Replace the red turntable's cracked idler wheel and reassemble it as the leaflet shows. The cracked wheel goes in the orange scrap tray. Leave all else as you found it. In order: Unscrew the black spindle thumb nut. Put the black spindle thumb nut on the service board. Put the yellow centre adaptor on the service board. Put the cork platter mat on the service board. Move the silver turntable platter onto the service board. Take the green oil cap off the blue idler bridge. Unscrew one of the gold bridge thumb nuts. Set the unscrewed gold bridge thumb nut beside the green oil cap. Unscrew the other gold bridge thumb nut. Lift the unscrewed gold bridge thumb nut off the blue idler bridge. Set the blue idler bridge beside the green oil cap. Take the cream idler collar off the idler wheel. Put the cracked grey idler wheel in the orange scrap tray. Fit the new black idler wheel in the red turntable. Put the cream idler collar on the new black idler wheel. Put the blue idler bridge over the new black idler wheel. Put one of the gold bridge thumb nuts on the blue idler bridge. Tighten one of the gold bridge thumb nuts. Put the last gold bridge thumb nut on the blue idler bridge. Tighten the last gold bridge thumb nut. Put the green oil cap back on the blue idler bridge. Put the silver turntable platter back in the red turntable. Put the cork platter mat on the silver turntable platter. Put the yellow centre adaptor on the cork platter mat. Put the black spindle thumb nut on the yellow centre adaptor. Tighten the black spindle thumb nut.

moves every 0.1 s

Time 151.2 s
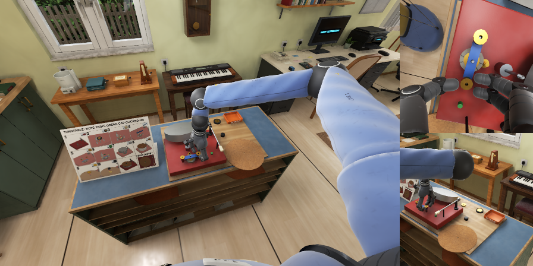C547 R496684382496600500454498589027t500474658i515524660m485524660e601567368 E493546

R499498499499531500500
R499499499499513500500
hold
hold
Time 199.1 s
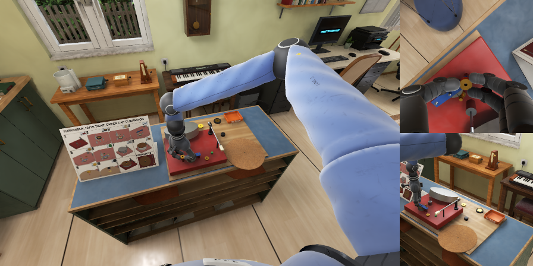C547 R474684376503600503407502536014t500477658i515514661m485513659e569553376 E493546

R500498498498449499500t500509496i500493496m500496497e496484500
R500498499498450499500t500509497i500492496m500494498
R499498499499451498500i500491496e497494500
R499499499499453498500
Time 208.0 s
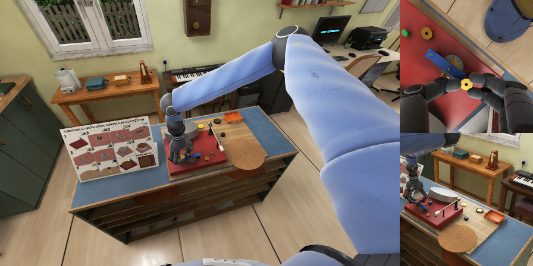C547 R475684375503600503444504417012t500479658i515514660m485513660e566545376 E493546

R500499499498449498500
R500498499498449499500e490482498
R500498499498449499500
R500498499499448498500
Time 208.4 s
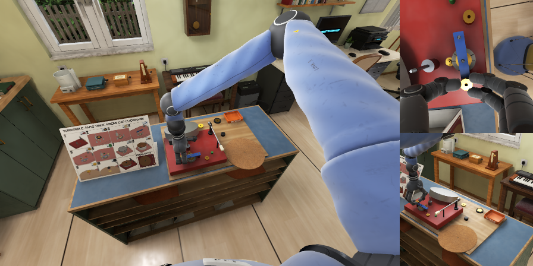C547 R475683375503600502507502400012t500479658i515514661m485513660e562536376 E493546

R500498499499449498500e488483498
R499498499498450498500
R500498499498448498500
R500498499498449499500e490484497
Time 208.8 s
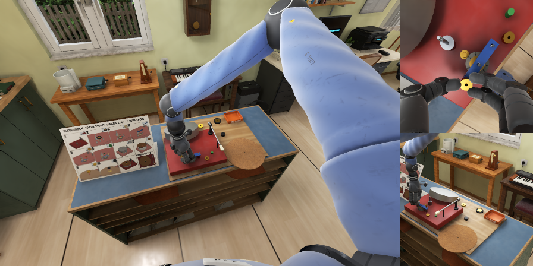C547 R475683375504600503573499432012t500479658i515514661m485513660e557529375 E493546

R500498499498449499500
R500498499498449498500e485482496
R499498499498449498500
R499498499498448498500e484482495
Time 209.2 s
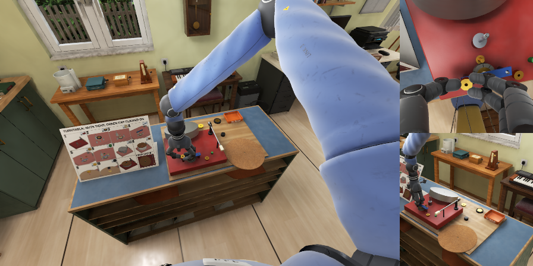C547 R475683375504600502599496510012t500479658i515514661m485513660e551521373 E493546

R499498499498448499500
R499498499498449499500e484483494
R499498499499450499500
R499498499499449498500
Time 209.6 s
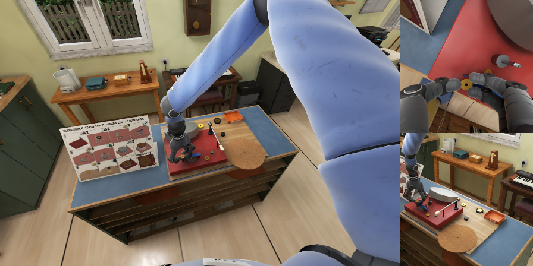C547 R475683375503600503573496568012t500479658i515514661m485513660e543513370 E493546

R499498499498449498500e480484493
R499498499498449498500
R499498499499457499500
R499498499499476499500
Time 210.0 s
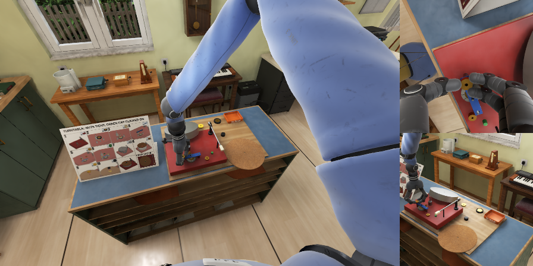C547 R475683375503600503507497600012t500479658i515514661m485513660e535507368 E493546

hold
R499498499500499500500t500506498
Rt500505499i500493496m500496498
hold
Rt500503499i500496498m500498499
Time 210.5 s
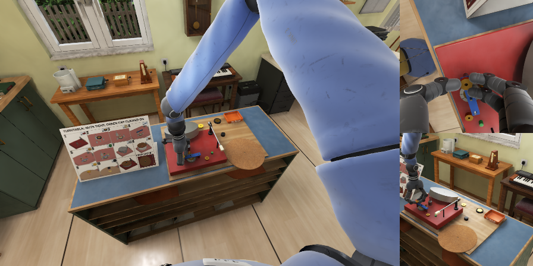C547 R475683375503600503504497600013t500478659i515514661m485513660e535506367 E493546

R499498498500502500500t500501500i500499500m500499500e506506503
R499498498500506500500t500499500i500501500m500501500e516513507
R499498499501516501500t500497499i500502499m500502499e530525512
R499498499501527501500t500496499i500503499m500503499e535532514
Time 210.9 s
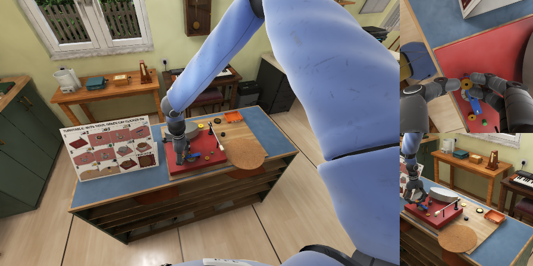C547 R475682375503600503515497599016t500477659i515516661m485515661e541510370 E493546

R500498499501540501500t500494499i500508499m500508499
R499499499502548501500t500497500i500509499m500509499
R499499498502550501500t500500501i500506500m500506500
R499499498502551501500t500502500i500502500
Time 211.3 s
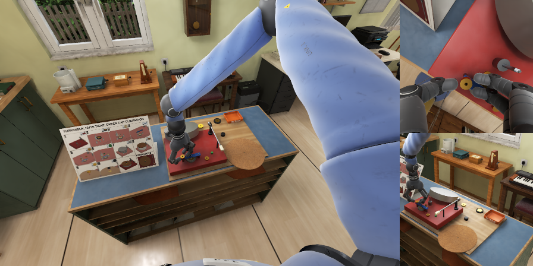C547 R475682375503600502572496570029t500472658i515524660m485524660e552521373 E493546

R499499499502550501500t500502500
R499500499502551501500e512519504
R499499499502551501500
R499499499502551501500
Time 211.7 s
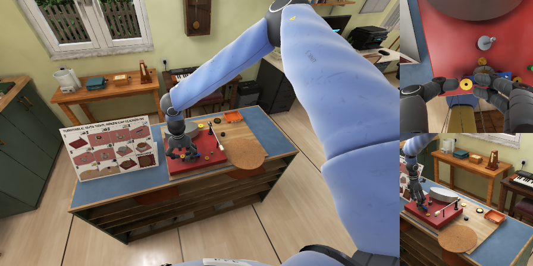C547 R475682375503600502600497502027t500474658i515524660m485524660e557528375 E493546

R500499499502551501500
R499500498502551501500e511519503
R499499499503551502500
R498499499503551502500
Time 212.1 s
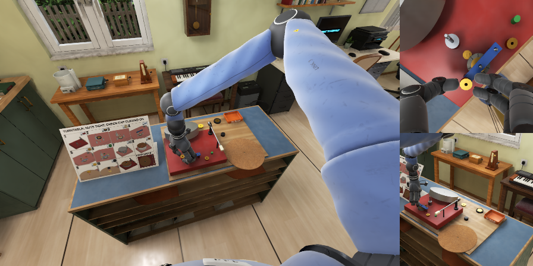C547 R475682375503600503575500433027t500474658i515524660m485524660e563537376 E493546

R499499499502551501500e510519502
R499499499501551501500
R499499499502550501500e509517501
R500500498502550501500
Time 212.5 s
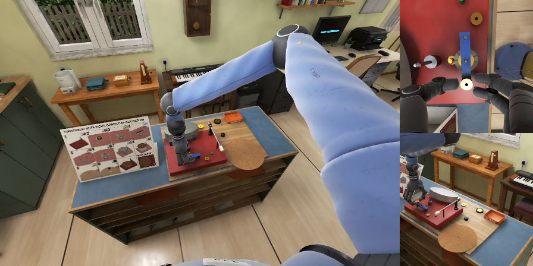C547 R475683376503600502509502400027t500474658i515524660m485524660e567545376 E493546

R499498499502547501500e504512500
R499499499502545501500e501505500
R499499499502545501500
R499499499502547502500e507512500
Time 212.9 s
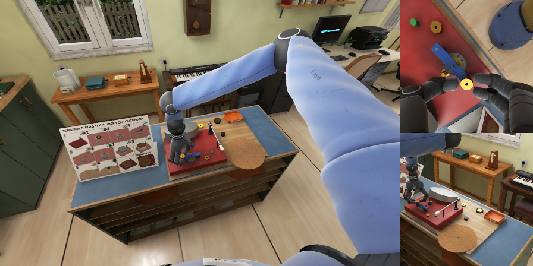C547 R475682375503600503445504417027t500474658i515524660m485524660e568547376 E493546

R499499499502550502500
R499499499502551502500
R499500498502550501500
R499499499502550501500
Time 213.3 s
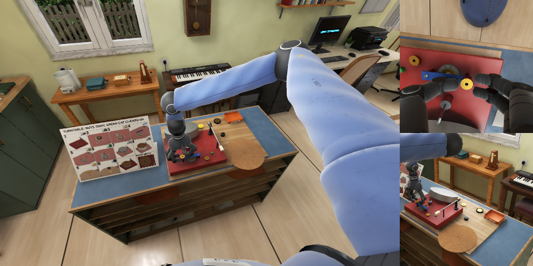C547 R475683376503600503403504476027t500474658i515524660m485524660e571555376 E493546

R498499499502550501500e504512500
R499499499502548502500
R499498498502549502500
R500497499502548501500e505513498
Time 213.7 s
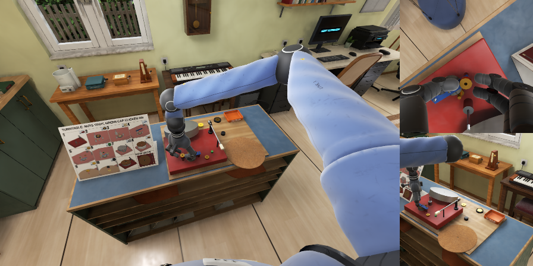C547 R475680376503600503411501546027t500474658i515524660m485524660e573558376 E493546

R499500498501549501500
R498500499502548501500e502511499
R499501499502535501500
R499498499501515501500
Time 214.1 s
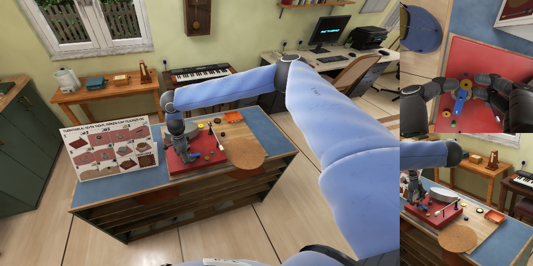C547 R474682376503600503457499590027t500474658i515524660m485524660e574565376 E493546

R499498499500503500500
hold
R499499499t500501500i500498500m500498500
Rt500505500i500495500m500495500e500498500
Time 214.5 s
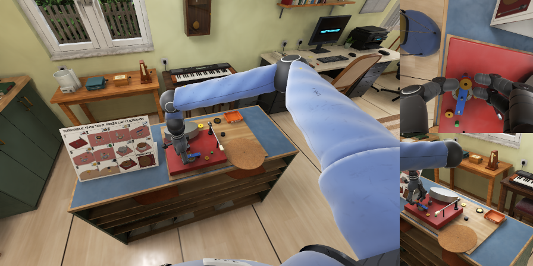C547 R474682376503600503460499591027t500474658i515524660m485524660e574565376 E493546

R500501499i500495500m500495500e498492501
Rt500499500i500495500m500495500
Ri500495500m500495500
R499498499500498500500i500495500m500495500
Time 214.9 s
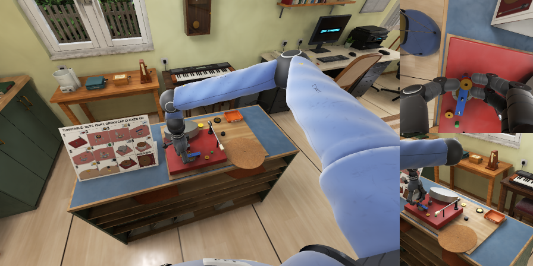C547 R475681376503600503459499591020t500475659i515518660m485518660e573561376 E493546

R499500498500496500500i500495500m500495500
R499499498500483499500i500495500m500495500
R499499499499465499500t500503500i500499500m500499500e498491500
R499499498498453498500t500506498i500498498m500498498
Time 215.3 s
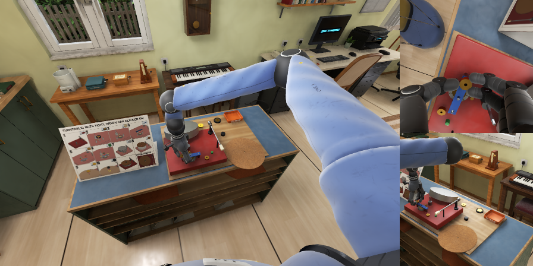C547 R474683376503600503437500578016t500475659i515515661m485513661e572561376 E493546

R499498498498449498500t500508497i500495497m500496497
R500500498498450498500t500508496i500494497m500495497
R499498499498450499500e497483501
R499498499498450499500
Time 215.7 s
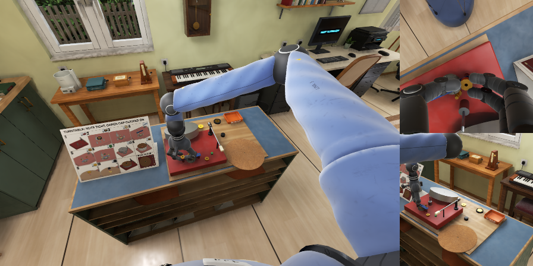C547 R475684375503600503401503515013t500478658i515514660m485513659e571556376 E493546

R499498499498449498500
R499498499498449498500e494487500
R499498499498450498500
R500498499499450498500e495484500
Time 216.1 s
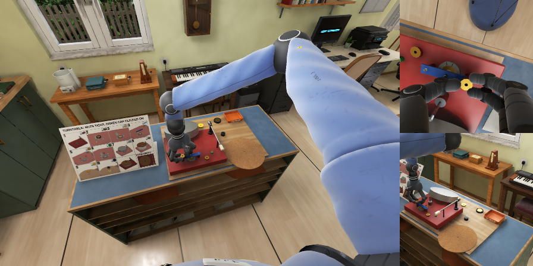C547 R474681375504600503417504444013t500478658i515514660m485513659e568547376 E493546

R500498499498451499500
R500499499498450498500e494484500
R500499499498449498500
R499498499499450498500e492484499
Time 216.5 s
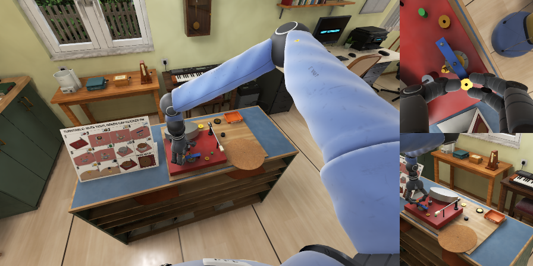C547 R475683375503600503467504406012t500478658i515514660m485513659e564542376 E493546

R500499499498450498500e491482498
R500499499498450498500
R499498499498450498500
R500498499498450499500e491484498
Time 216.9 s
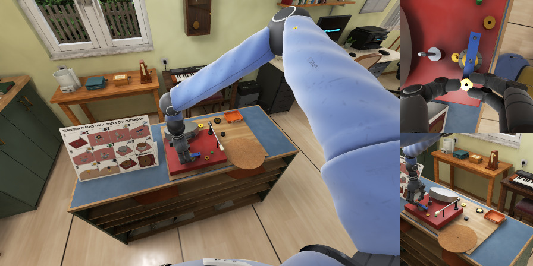C547 R475682375504600503547501412012t500478658i515514660m485513659e560533376 E493546

R500499499498450499500
R499498499498450499500
R499499499498450498500e487484497
R500498499499450498500
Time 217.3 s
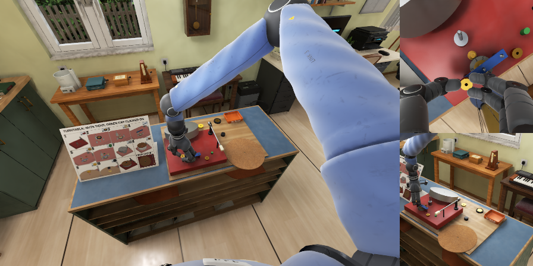C547 R475683375503600503594498467012t500478657i515514660m485513659e555526374 E493546

R499498499499450498500
R499499499498449498500i500494496m500496499e486483496
R500499499498449498500
R500498499498457499500
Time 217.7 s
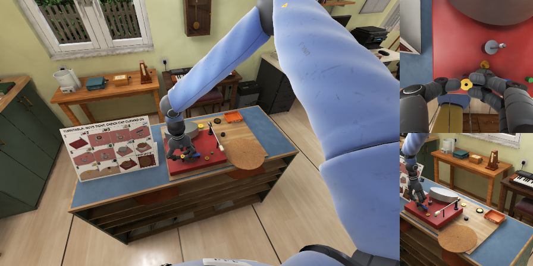C547 R475683375504600503595496530012t500478657i515514660m485513659e548519372 E493546

R499498499499477500500
Re497498499
R500499499500500500500
hold
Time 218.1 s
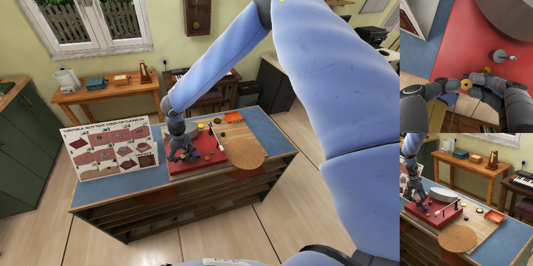C547 R475683375503600503582496557012t500478657i515514660m485513660e546516372 E493546

R499498499
R499496499e506507502
R499495499e511510503
R499495499e513512504
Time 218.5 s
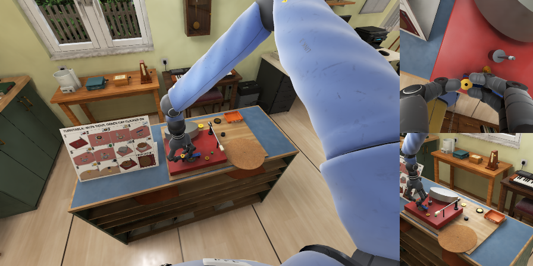C547 R475682375503600503582496557012t500478657i515514660m485513660e549517372 E493546

R499496499e509509503
R499497499e503504501
Re501504501
hold
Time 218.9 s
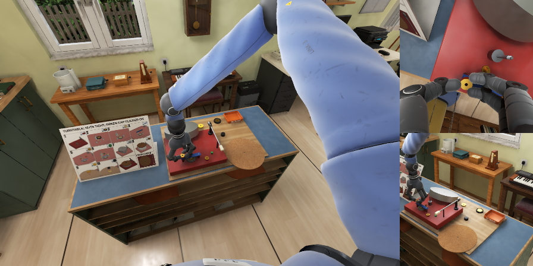C547 R475681375503600503582496557012t500478657i515514660m485513660e551519373 E493546

hold
R498494498500506500500e508509502
R496490496500514500500e516517504
R494492493501527501500e516522505
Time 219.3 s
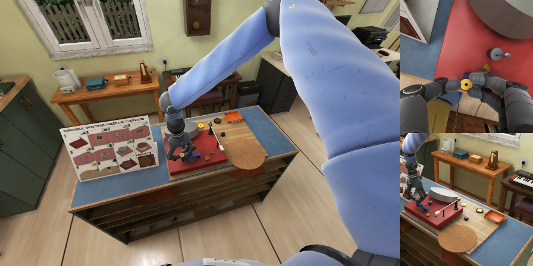C547 R475679375503600503585496552012t500478657i515514660m485513660e555522373 E493546

R491497491501538502500e510522505
R489499491501543502500e504519504
R489499490500544502500
R489499490500544501500
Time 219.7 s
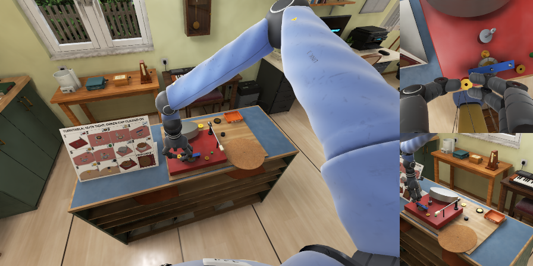C547 R471678372502600502600498500012t500478657i515514660m485513660e557530375 E493546

R490500490500544501500
R490501491501544501500
R491503491501544501500e503520503
R491508491500544501500e502522503
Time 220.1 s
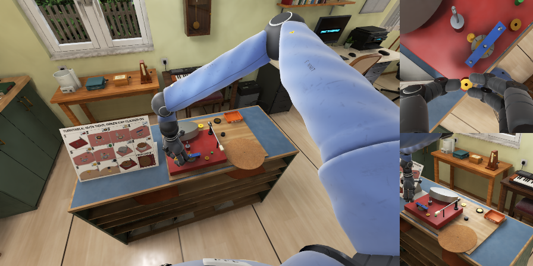C547 R467679368501600501575500433012t500478657i515514660m485513660e559538376 E493546

R492514491500542501500e502527503
R493520493500535501500e499530502
R495524495500525500500
R497520497500513500500t500506498m500495497
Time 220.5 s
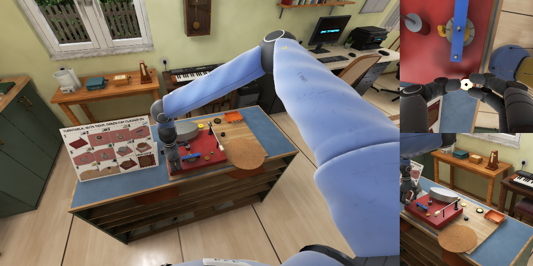C547 R464687366500600500532500405012t500478657i515514660m485513660e558549377 E493546

R499512498
hold
hold
R499499499
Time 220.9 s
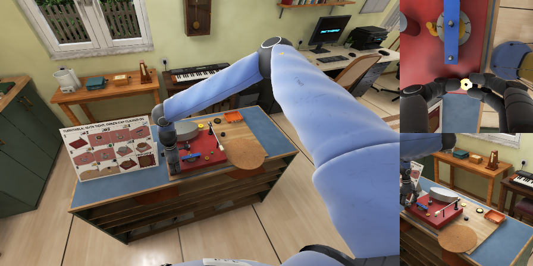C547 R464691365500600500529500404012t500478658i515514659m485512659e558552377 E493546

hold
hold
hold
Rt500503498i500497499m500498499
Rt500500499i500499500m500499500
